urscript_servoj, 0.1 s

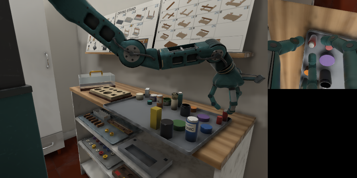R joints 59 43 56 22 -54 152, 442 -508 64, 14 -9 -99, -80 58 -17, 39, tips 0 -28 152, 24 14 152, -24 14 152. Torso joints 714. Camera -217 -525 287, 79 55 -25, 57 -82 -1
servoj([1.0226, 0.7549, 0.9700, 0.3846, -0.9384, 2.6470])
rq_move(187)
set_thumb([0.000, -0.028, 0.152])
set_index([0.024, 0.014, 0.152])
set_middle([-0.024, 0.014, 0.152])
set_torso([0.714])

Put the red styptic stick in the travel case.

servoj([1.0096, 0.7730, 0.8909, 0.3709, -0.8932, 2.6397])
rq_move(199)
set_thumb([0.000, -0.025, 0.152])
set_index([0.021, 0.012, 0.152])
set_middle([-0.021, 0.012, 0.152])
